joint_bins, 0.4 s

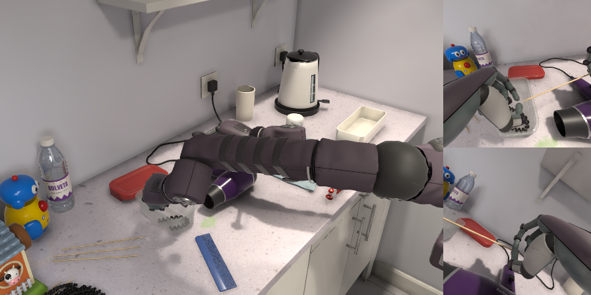R joints -65 111 -89 38 13 20 76, 762 357 98, 62 12 -78, 77 10 63, 0, tips 19 34 122, 21 45 123, 7 38 65, -10 36 57, -23 35 52. L joints 55 50 47 58 -14 40 -13, 716 540 65, 19 -48 -86, -97 -23 -9, 0, tips 17 -31 121, 17 -53 123, 7 -35 80, -9 -32 70, -22 -32 63. Torso joints 536. Camera 109 1072 689, 56 -66 -51, -76 -65 0

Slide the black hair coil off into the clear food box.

128 127 128 131 128 127 124 1 128 128 128 128 128 128 128 128 128 128 128 128 128 128 128 128 128 128 127 128 129 128 0 127 131 128 128 125 128 128 128 128 128 128 128 128 128 128 128
